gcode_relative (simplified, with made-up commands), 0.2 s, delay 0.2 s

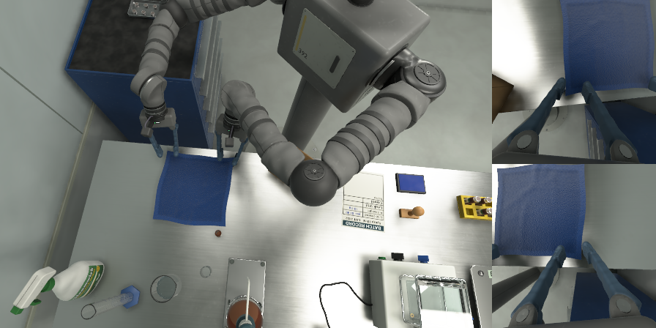R 582 -160 49, 26 36 -90, 80 -60 0, 37. L 439 -8 49, 36 21 -91, 51 -86 0, 36. Camera 626 260 935, -23 -23 -95, -76 65 3

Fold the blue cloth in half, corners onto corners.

T1 G91 G1 X-1.6 Y1.4 Z-8.0
T2 G91 G1 X1.3 Y-1.1 Z-8.6
